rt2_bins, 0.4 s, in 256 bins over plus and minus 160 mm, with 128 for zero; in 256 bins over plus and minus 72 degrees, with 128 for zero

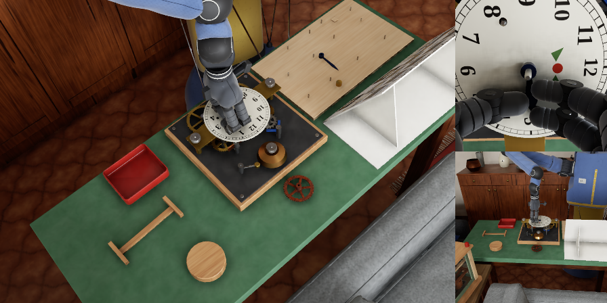R 680 -290 915, 0 0 -100, 98 21 0, 1, tips 0 -14 159, 15 9 160, -15 9 160. Camera 1396 -490 1929, -52 13 -84, 39 91 -10

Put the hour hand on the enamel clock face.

0 128 128 128 128 128 128 234 128 121 128 128 135 128 128 135 128
